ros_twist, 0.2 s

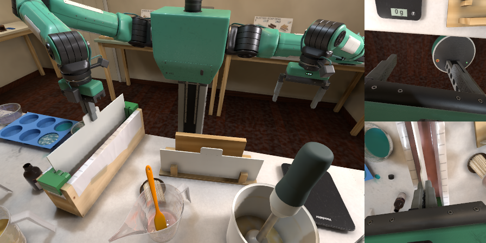R 568 -215 226, -1 0 -100, 10 99 0, 3. L 348 417 252, 0 0 -100, -10 -99 0, 110. Base. Camera 971 159 582, -77 -16 -61, -22 98 2

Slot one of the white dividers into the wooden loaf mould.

right_twist: {linear: {x: -0.003, y: 0.002, z: -0.128}, angular: {x: 0.00, y: 0.00, z: 0.00}}
right_gripper: {position: 0.000}
left_twist: {linear: {x: 0.002, y: -0.001, z: 0.000}, angular: {x: 0.00, y: 0.00, z: 0.00}}
left_gripper: {position: 0.110}
cmd_vel: {linear: {x: 0.000, y: 0.000}, angular: {z: 0.00}}
